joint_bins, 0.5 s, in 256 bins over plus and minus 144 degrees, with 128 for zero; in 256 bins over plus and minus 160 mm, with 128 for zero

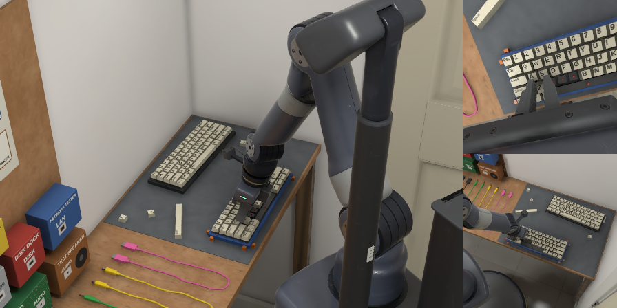R joints -9 33 117 19 18 -43, 415 77 50, 20 13 -97, 55 -83 0, 14. Torso joints 497. Base. Camera -745 835 1252, 68 -43 -59, -54 -84 -2

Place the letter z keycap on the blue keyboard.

128 129 128 129 127 127 68 128 128 128 128
